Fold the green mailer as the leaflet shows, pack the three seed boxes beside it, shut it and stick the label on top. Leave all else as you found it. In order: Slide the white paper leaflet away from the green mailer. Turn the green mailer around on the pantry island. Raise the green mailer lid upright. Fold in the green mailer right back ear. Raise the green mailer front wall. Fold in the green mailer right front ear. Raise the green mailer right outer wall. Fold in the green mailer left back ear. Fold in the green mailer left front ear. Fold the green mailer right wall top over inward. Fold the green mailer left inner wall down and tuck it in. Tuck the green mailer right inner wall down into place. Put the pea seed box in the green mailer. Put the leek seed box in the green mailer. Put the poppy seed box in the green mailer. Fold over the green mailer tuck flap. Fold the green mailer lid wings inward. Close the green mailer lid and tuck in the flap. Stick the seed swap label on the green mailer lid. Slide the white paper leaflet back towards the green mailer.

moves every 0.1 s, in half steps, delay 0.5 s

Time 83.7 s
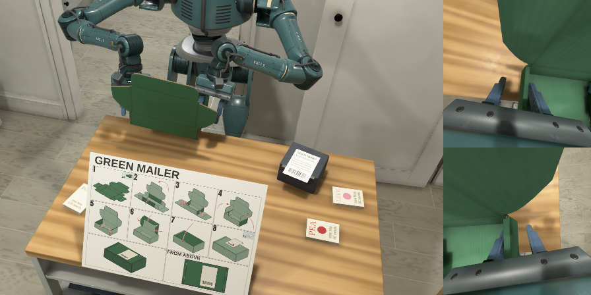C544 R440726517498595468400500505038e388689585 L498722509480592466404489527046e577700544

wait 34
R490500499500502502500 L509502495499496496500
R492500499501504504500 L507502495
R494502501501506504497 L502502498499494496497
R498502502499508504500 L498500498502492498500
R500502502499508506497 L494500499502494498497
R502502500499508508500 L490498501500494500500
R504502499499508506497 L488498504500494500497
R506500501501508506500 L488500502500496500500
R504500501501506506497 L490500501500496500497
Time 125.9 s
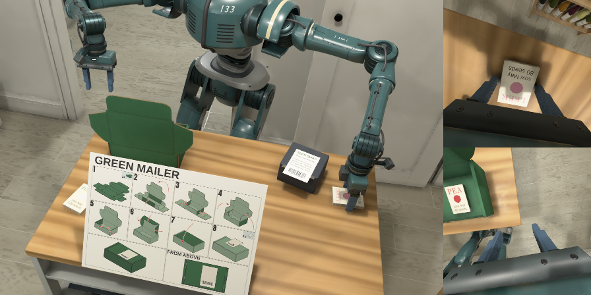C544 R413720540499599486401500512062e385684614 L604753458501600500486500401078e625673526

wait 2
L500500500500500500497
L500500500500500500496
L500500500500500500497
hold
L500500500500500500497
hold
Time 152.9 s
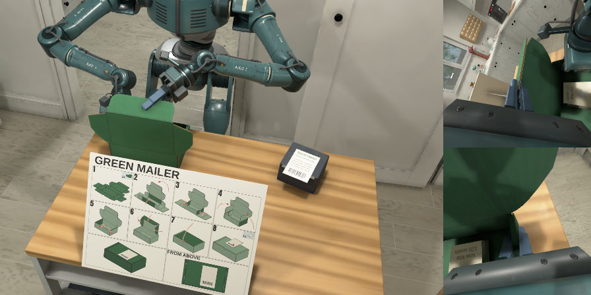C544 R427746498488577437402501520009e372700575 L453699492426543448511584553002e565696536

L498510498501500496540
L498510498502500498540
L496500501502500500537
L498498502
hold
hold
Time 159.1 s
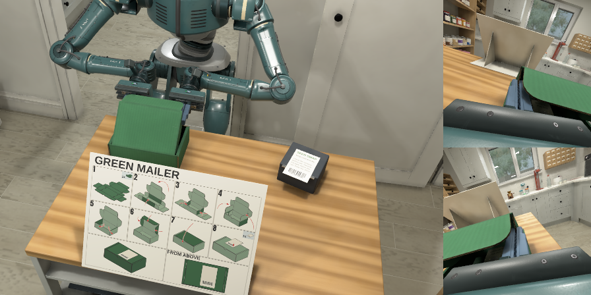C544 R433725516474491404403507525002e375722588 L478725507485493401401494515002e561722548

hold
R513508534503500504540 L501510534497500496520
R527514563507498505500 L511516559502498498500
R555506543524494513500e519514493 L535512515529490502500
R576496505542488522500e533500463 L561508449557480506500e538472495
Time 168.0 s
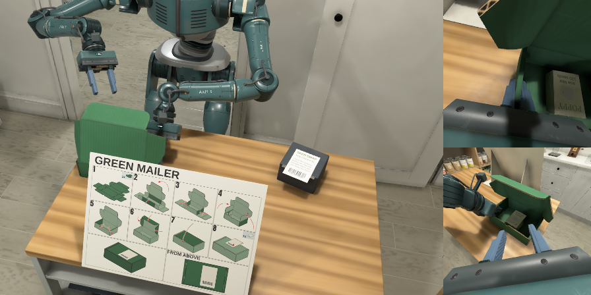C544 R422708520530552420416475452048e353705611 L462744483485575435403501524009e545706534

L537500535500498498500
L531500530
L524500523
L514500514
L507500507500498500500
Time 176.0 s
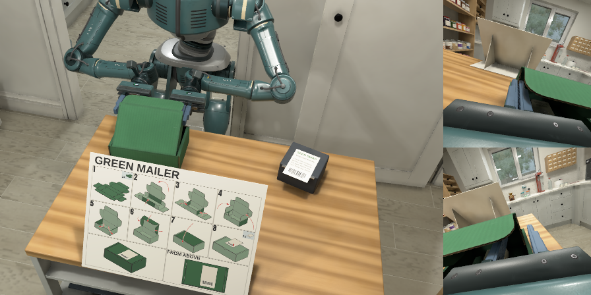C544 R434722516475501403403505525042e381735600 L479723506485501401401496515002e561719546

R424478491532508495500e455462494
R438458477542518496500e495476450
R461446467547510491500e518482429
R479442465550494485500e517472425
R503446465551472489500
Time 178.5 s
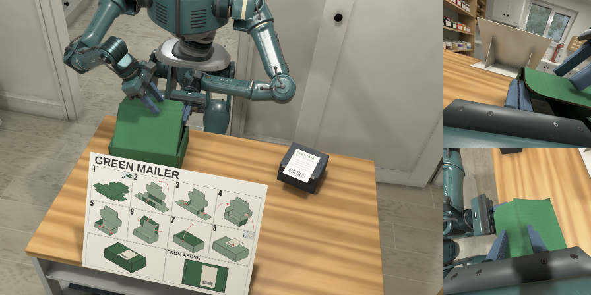C544 R463713512554584496480508402042e394707564 L479723506485501401401496515002e561719546

hold
L501500504
L503500524
L506500544e501508506
L508500553
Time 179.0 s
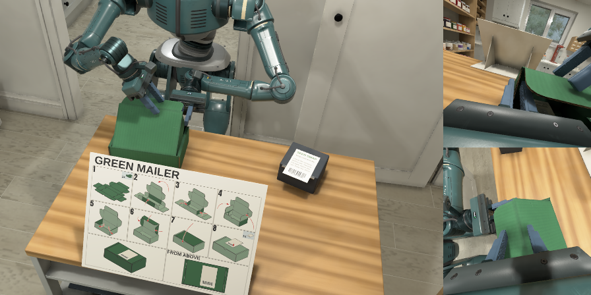C544 R463713512554584496480508402042e394707564 L479723506485500401401496515022e561719546

L511500549502500500500e505522520
L531498522508500499500e532512526
L552496494514500498500
L560496481518500497500
L559498473520498497500
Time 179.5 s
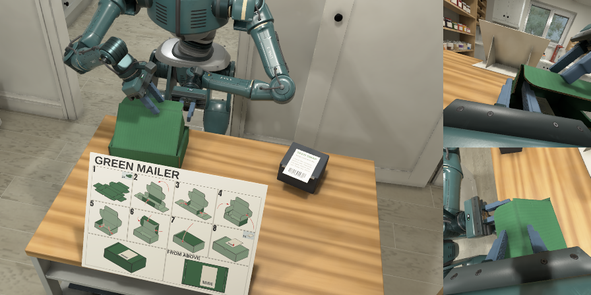C544 R463713512554584496480508402042e394707564 L480723514485500401401496515022e561721547

L554506440532494499500
L547514406545490502500e539438488
L541516391551486507500
L530516390556488512500
L506518400562496521500
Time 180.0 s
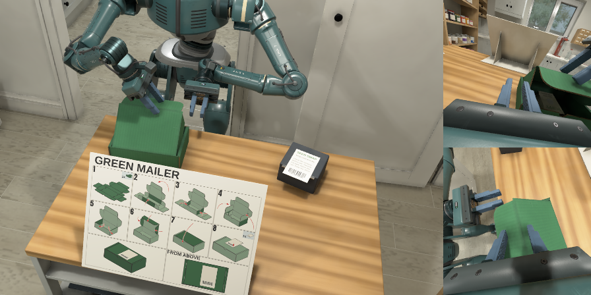C544 R463713512554584496480508402042e394707564 L493723513485514402401496514022e575717553

L479522410565506527500
L449534425566520523500
L430542437565530517500
L425544454561534513500
L429540470557532516500
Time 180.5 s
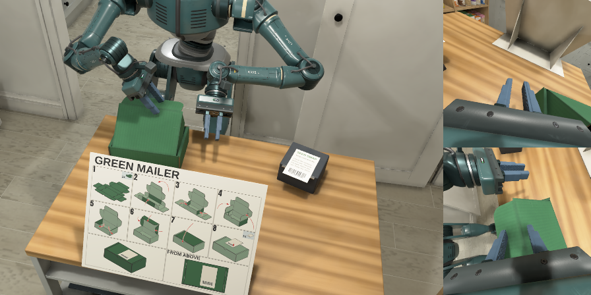C544 R463713512554584496480508402042e394707564 L501727485490557419401484501022e580704548

L427532486554530520500
L420522506549532529500
L416514518546532536500
L425508525539528535500
L433500526531524534500
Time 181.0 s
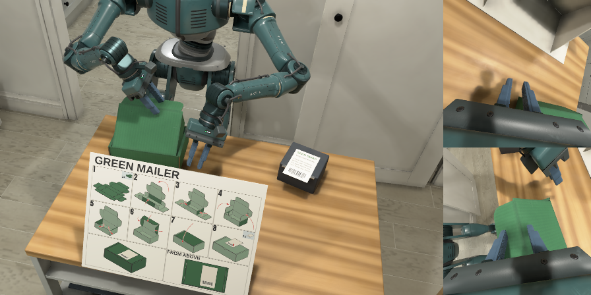C544 R463713512554584496480508402042e394707564 L485736469464588469407464509022e561700536

L441498527527520530500
L452502529520516525500
L468514531510510513500
L486522526
L494514515
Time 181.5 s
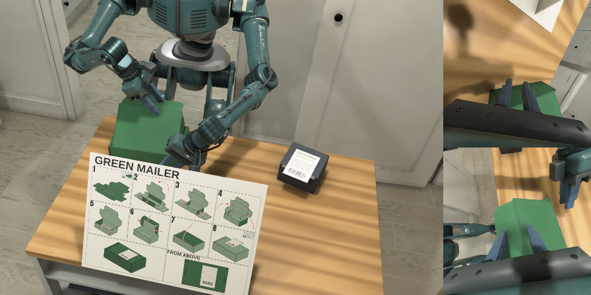C544 R463713512554584496480508402042e394707564 L464739474436575516426434512022e536700531

L501504504500498500500
hold
hold
R498514498471496506500 L503502508
R495530495443494510500 L504504516500498500500
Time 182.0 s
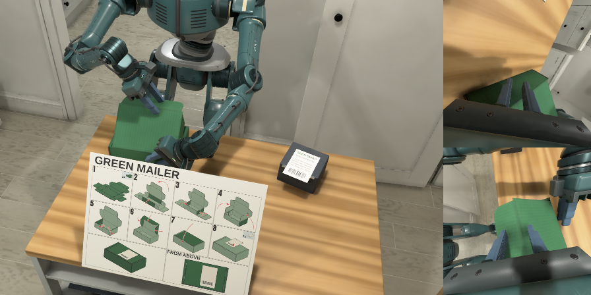C544 R463713512554584496480508402042e394707564 L456741481430565529435425511022e529703532

R495542493435496512500 L504502514
R497546492439498511500
R500550502441498511500
R502550514453500509500
R503540520500500500500
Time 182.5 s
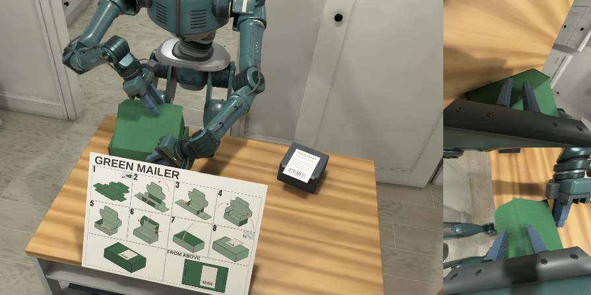C544 R462716512551584480482487402042e390711567 L457742482429565527435425511022e533705533

R503526522549500493500
R503524518569500490500
R502528512565500490500 L500502500
R501530508549500493500
R503528504530500496500
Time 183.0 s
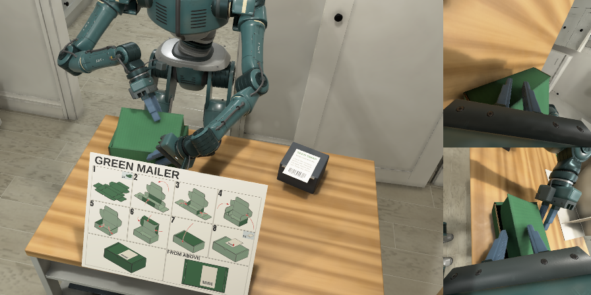C544 R462727514546573450485451414043e383721580 L457742483429565527435425510022e534706533

R502520502514500498500
hold
hold
hold
hold
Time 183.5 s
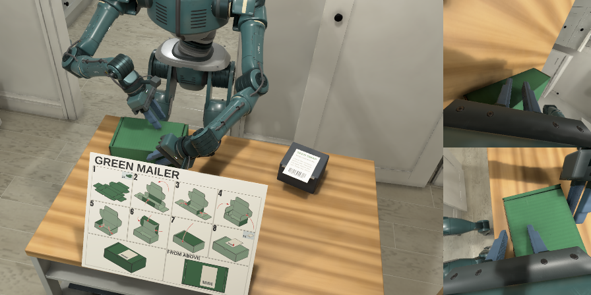C544 R463734517552585490484498401042e389719573 L457742483429565528435425510022e534706533

R500500500 L514472484500498500504e509478491
R496490499 L530444469500496498500
R479472493 L548426471497496492500
R455460482 L558420479496496488500
R437466469 L566416482496496486500
R427476458 L570416484496496486500
R423482455500498500500 L569418486496498486500
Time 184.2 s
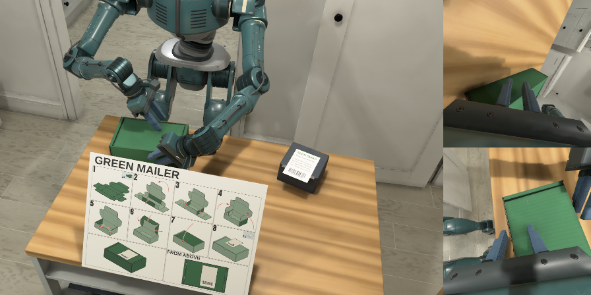C544 R463733516552585492484500401042e389718573 L460736480429566526434425510026e535702532

R423484455 L563424487496498486500
R422484453 L539454492
R427484456 L514486498
R456490472500500500500
hold
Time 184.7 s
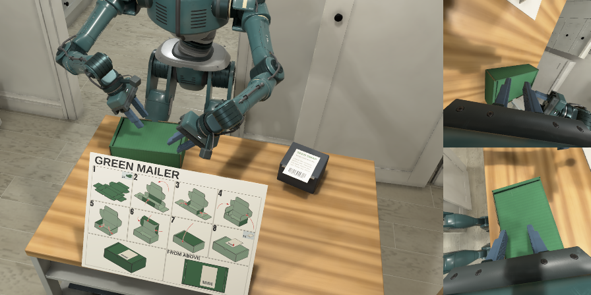C544 R446725508552585492485500401042e384711571 L478714475437575521425434510026e545690529

hold
L500500500
R500502500
hold
hold
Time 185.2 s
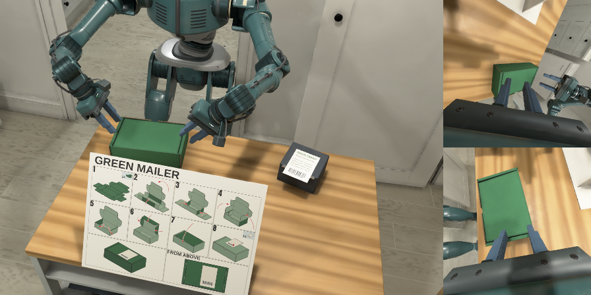C544 R432722499553585492485500401042e382705569 L483708474440577520423437510026e547686529

R500502500
hold
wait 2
L500500500498500498500
L500502498
L501506496497500496500
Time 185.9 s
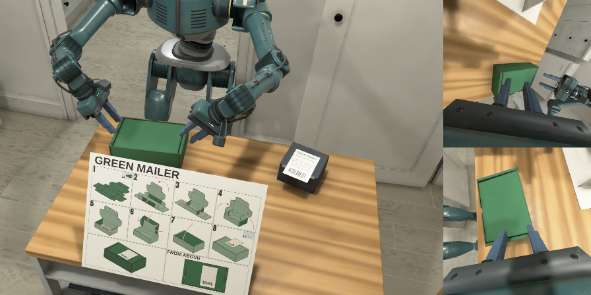C544 R432723499553585492485500401042e382705570 L483708474440577520423437510026e547686529

L501510494495500495500
L503512490491500493500
L504516487489500492500e494508499
L506520483488500490500e486514500
L505522481486502486500e484512500
L509524476484500484500e486510498
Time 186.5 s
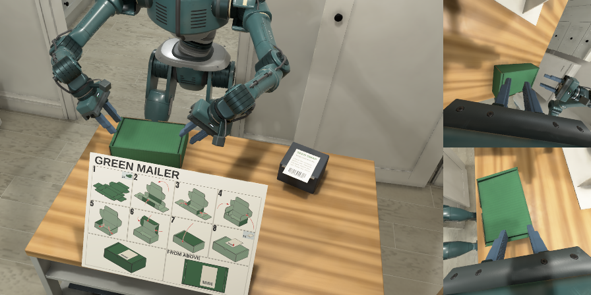C544 R432723499553585492485500401042e382705570 L483708473441578519422438511026e547686529

L512524474483500482500e484510500
L514524472481500481500e482514501
L518526469481500479500e482518505
L520526469478498477500e482520503
L525522466478498477500e480520503
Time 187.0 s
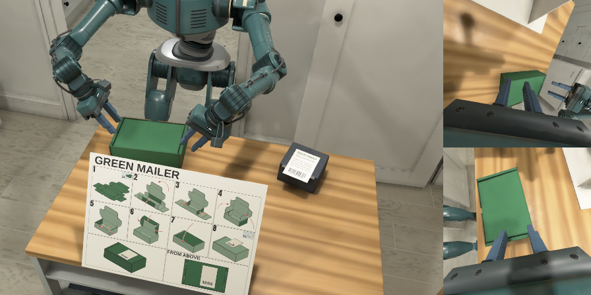C544 R432723499553585492485500401042e382705570 L485713469450586509416449519026e544689529

L527522466478498475500e478520503
L533522465480496473500e477522505
L538518466480494471500e477522505
L542514468479494469500e477522505
L546512471481494468500e475524508
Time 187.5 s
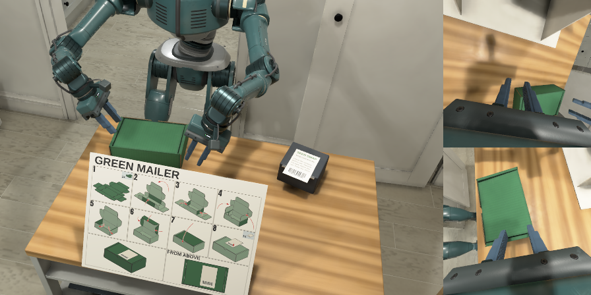C544 R432723499553585492485500401042e382705570 L489720461465594494409468525026e540692529

L549510475483492466500e473524510
L554510480485490464500e475524510
L556506484487490466500e475524512
L559504489489490465500e473526512
L560502495491488463500e474524514
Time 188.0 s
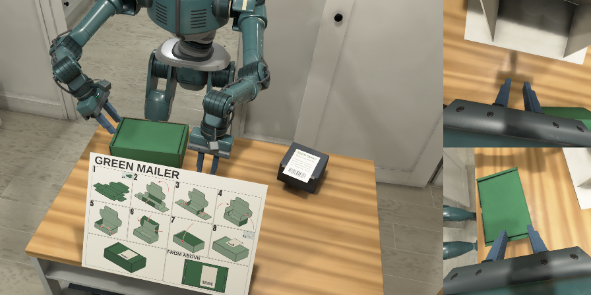C544 R432723499553585492485500401042e382705570 L498725452491596474403497525026e533698530

L561502503493488463500e476524514
L560498509497488464500e476522514
L559498514499486464500e476520514
L557498520501486464500e476520516
L552494525503488465500e478520515
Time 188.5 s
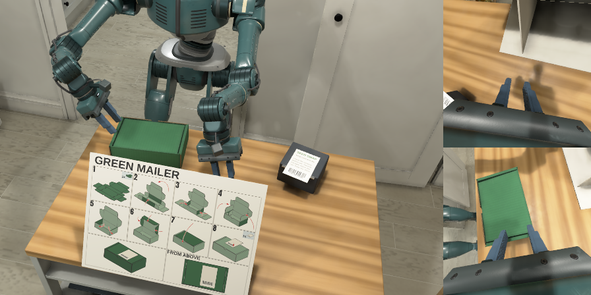C544 R432723499553585492485500401042e382705570 L514727447526589462407534514026e525706534

L550494527503488465500e480520515
L546492528505486467500e480516515
L541492530508486471500e480512513
L537492533508488471500e484516514
L531492532508490473500e486516514
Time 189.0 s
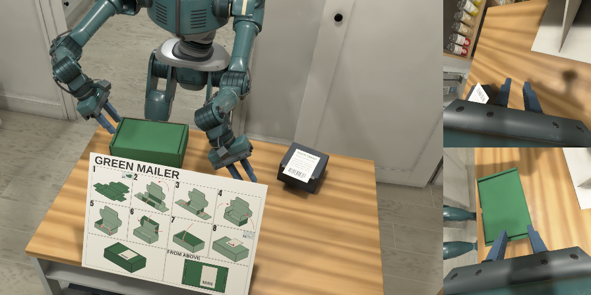C544 R432723499553585492485500401042e382705570 L528727449555575464420560504026e520710537

L527492530509490476500e486512512
L522492527509490478500e487508510
L520492525507490481500e489508510
L515494522506492483500e489508510
L513494518506494485500e491506509
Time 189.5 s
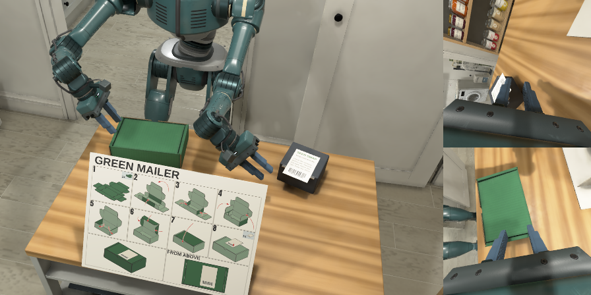C544 R432723499553585492485500401042e382705570 L542725458580555477443582500026e514716542

L510494515506496489500e495504507
L506496511505496491500e497504505
L503498508e496502503
hold
hold
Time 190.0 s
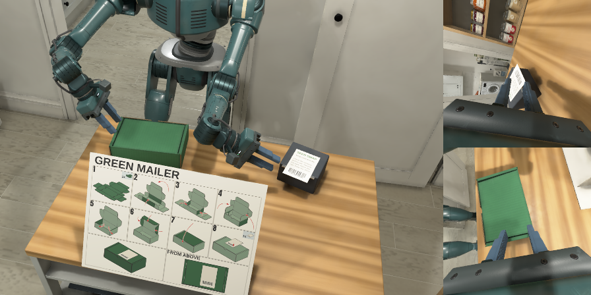C544 R432723499553585492485500401042e382705570 L547723464590542486458591502026e511718544

hold
L507530493499500480500
L514554488496498462500
L529554488497500464500
L537532491496500474500
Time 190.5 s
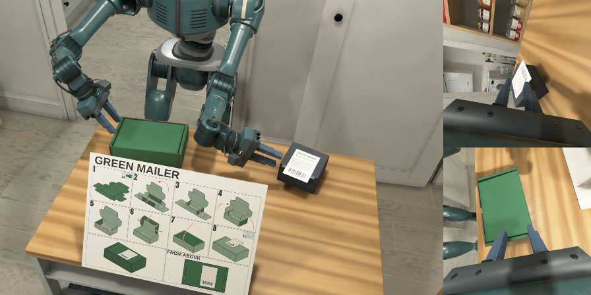C544 R432723499553585492485500401042e382705570 L549722467593536490464593504026e510719545

L544518494497500482500
L542508496498500488500
L526504498
hold
hold
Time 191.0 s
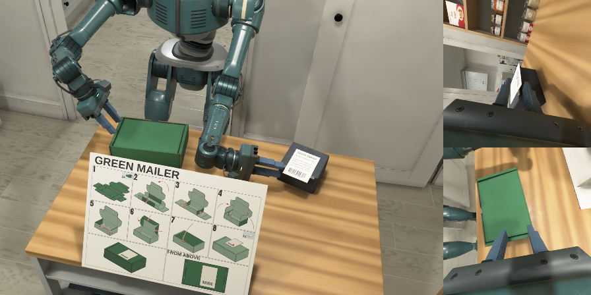C544 R432723499553585492485500401042e382705570 L554733465599513490488599501026e516720543

L500500500502500500500
hold
L500500500500500500496
hold
L498500500500500500496
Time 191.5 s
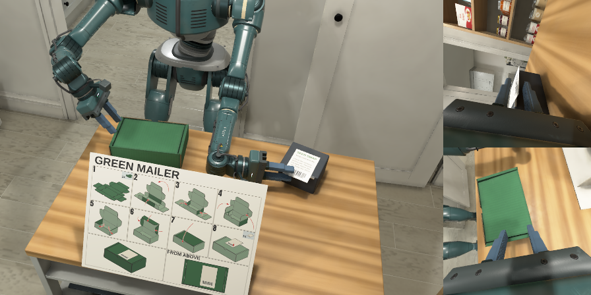C544 R432723499553585492485500401042e382705570 L560734464599507490493600500026e520720543

L500500500500500500496
L500500500500500500496
L500500500500500500496
L500500500500500500496
L500500500500500500496
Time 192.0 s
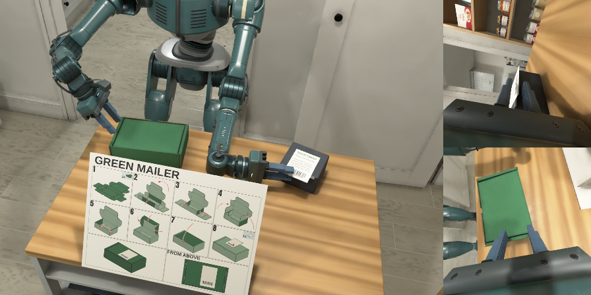C544 R432723499553585492485500401042e382705570 L560734464599507490493600501019e520720543

L500500500500500500497
hold
L500500500500500500497
hold
L500498500
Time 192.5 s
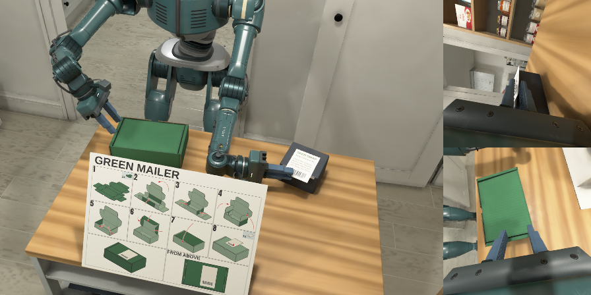C544 R432723499553585492485500401042e382705570 L560734464599507490493600501009e520720543

L497482496501500504500
L497460492501500510500
L489438483499500510500
L485430480501504508500
L470446486500522500500
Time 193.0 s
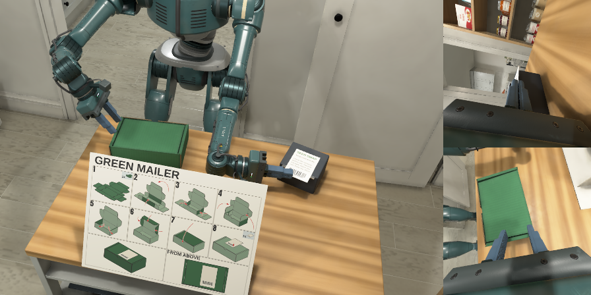C544 R432723499553585492485500401042e382705570 L560733464599507490493600501000e520720543

L455470494499540490500
L445484500500548486500
L434484502502558488500
L414484505508572489500
L398486509515580490500
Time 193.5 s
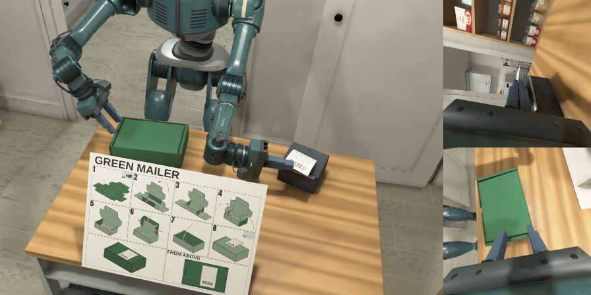C544 R432723499553585492485500401042e382705570 L556719460598513483487599502000e517720543

L391488516520584495500
L386492525520584501500
L384492535517584506500
L383496543513582508500e549526541
L380498552512582510500
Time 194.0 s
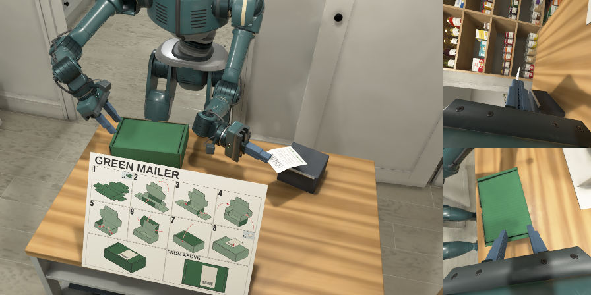C544 R432723499553585492485500401042e382705570 L535715462572507431501599511000e516740566

L382500562512582512500
L385502569510580515500
L388506575510578515500
L393508580508578515500e584492492
L395512586509578517500e579488488
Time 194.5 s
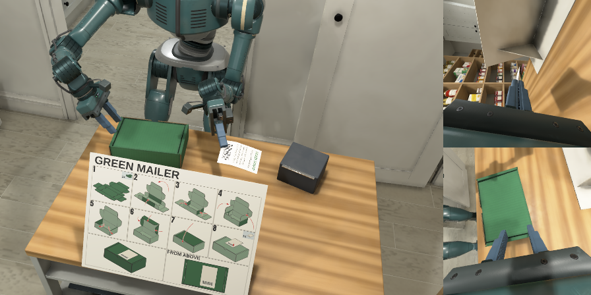C544 R432723499553585492485500401042e382705570 L503713473502520402509597520000e525749581

L400514591511576517500e572482481
L407518596511574517500e561480477
L412520602509572519500e547480477
L433518583509558517500e527486480
L469510539e510492488
